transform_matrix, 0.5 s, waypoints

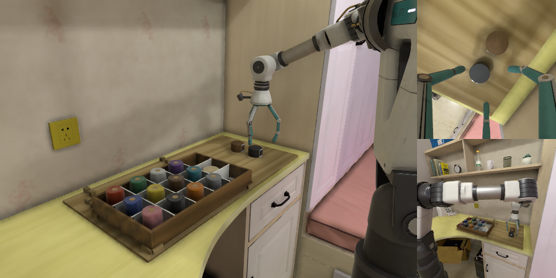R 326 -673 76, 0 0 -100, -40 -92 0, 110, tips 0 -61 200, 53 30 199, -53 30 199. Base. Camera 199 515 494, 26 -91 -34, -96 -28 0
matrix: 0.915 -0.403 0.001 0.326 -0.403 -0.915 0.002 -0.673 0.000 -0.002 -1.000 0.076; gripper: 0.110; thumb: 0.000 -0.061 0.200; index: 0.053 0.030 0.199; middle: -0.053 0.030 0.199
base: 0.000 0.000 0.000

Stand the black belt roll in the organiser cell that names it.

matrix: 0.915 -0.403 0.001 0.325 -0.403 -0.915 0.001 -0.673 0.000 -0.001 -1.000 0.043; thumb: 0.000 -0.062 0.200
